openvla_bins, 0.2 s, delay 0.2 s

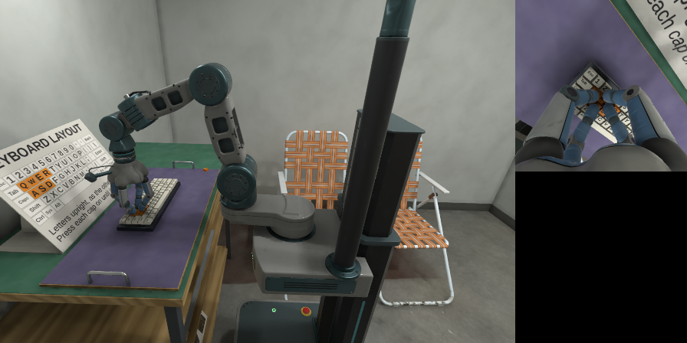R -388 109 832, -2 90 43, 1 -43 90, 17, tips 0 -19 158, 18 0 157, 0 17 158, -18 0 157. Base. Camera 529, 2 -90 -43

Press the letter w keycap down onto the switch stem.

128 128 128 128 128 128 58 128 128 128 128 128 128 128 128 127 128 128 128 128 128 128
